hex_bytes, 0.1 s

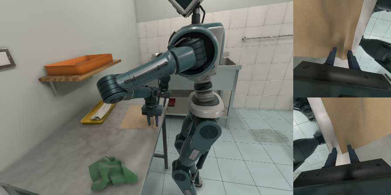R 60 491 907, -17 98 5, -94 -18 28, 34. L -10 495 677, 0 100 0, 96 0 -27, 34. Base. Camera 1330, -4 42 91, 99 10 0

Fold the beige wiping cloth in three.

8078077928398037FFB127F880B7A38087F2802AFD800800800
